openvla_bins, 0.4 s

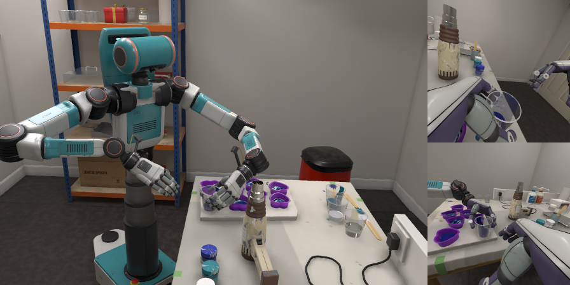R -168 150 1279, 36 67 65, 79 15 -59, 91, tips 15 -6 122, 21 99 120, 4 101 123, -12 101 119, -28 98 100. L -12 190 1294, -83 51 23, 4 -34 94, 72, tips 16 -2 122, 21 -91 122, 4 -88 124, -12 -85 120, -28 -82 106. Camera 1505, 2 -94 -35

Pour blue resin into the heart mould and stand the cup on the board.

128 128 127 128 128 128 250 128 128 128 128 128 128 128 128 128 128 128 128 128 128 128 127 129 126 128 128 128 239 128 131 128 128 125 127 128 123 127 128 123 128 128 120 125
